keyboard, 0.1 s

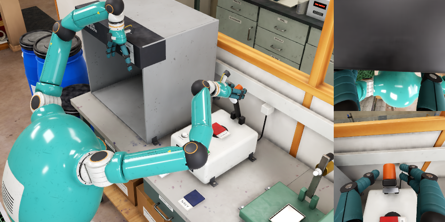R 292 874 1302, 72 39 57, 62 1 -79, 44, tips 0 -31 145, 12 30 147, -12 30 147. L -200 752 1337, 0 100 0, 61 0 -79, 126, tips 0 75 145, 12 -74 147, -12 -74 147. Camera 1191, 0 60 80, 100 1 0

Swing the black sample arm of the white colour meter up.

R> a2 r1 s1 x22 thumb 0 4 0 index 0 -4 0 middle 0 -4 0
